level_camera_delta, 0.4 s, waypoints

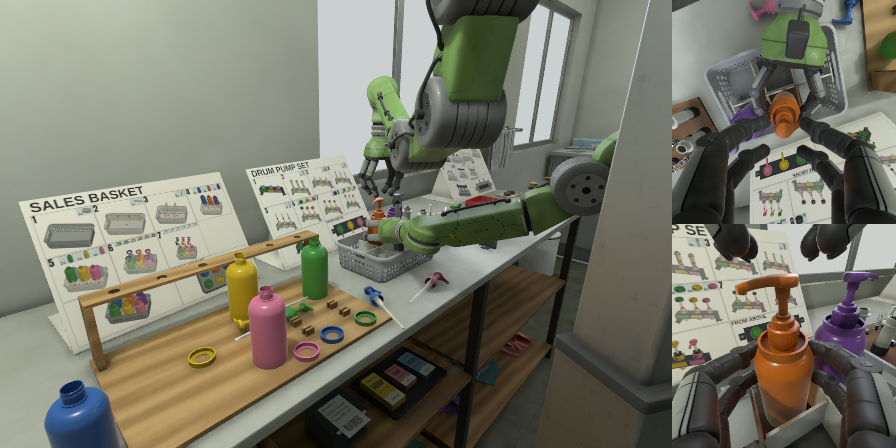R 122 339 1003, -31 24 92, 95 0 32, 47, tips 18 -31 146, 18 32 145, -18 35 146, -18 -35 146. L 124 229 1002, 0 100 0, -91 0 -41, 31, tips 18 24 146, 18 -23 146, -18 -24 147, -18 23 146. Base. Camera 1276, 0 31 95, 100 0 0

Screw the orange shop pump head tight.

R500500500500500500485t500521493i500467488m500462487r500539486 L501522500500478500501t500500500i500499500m500501500r500500500 B500500500
